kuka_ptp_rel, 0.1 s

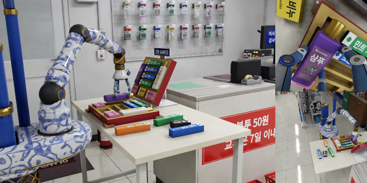R joints -38 34 -10 83 7 64 118, 504 270 96, 0 0 -100, -2 -100 0, 73, tips 0 -40 154, 39 26 154, -39 25 154. Torso joints 438. Base. Camera -122 -1211 436, 44 88 -20, 89 -45 -3

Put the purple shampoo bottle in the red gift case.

PTP_REL {A1 -0.22, A2 0.44, A3 0.06, A4 0.08, A5 0.06, A6 -0.50, A7 0.23}
GRIP(58.5)
